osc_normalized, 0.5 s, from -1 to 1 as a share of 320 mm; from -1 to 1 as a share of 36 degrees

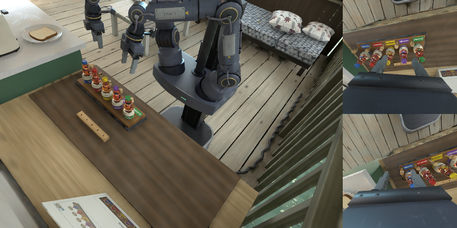R 391 -370 999, -1 0 -100, 25 97 0, 60. L 419 -112 1024, 22 -6 -97, 25 97 0, 70. Base. Camera 888 457 1577, -55 -35 -75, -66 74 13

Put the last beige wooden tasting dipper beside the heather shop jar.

[0.000, 0.000, 0.000, 0.000, 0.000, 0.000, -0.09, -0.017, 0.017, 0.072, 0.000, 0.000, 0.000, -0.27, 0.000, 0.000, 0.000]
